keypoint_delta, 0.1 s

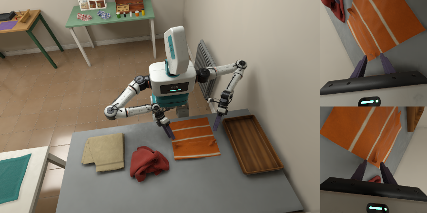R 40 1084 481, 44 69 -57, 42 -72 -55, 50. L 367 1067 537, -28 69 -67, 27 72 64, 50. Base. Camera 1143, -3 82 58, 100 4 0

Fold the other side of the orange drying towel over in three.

R501499500500498498496506502 L500499499499498498502505502 B500500500
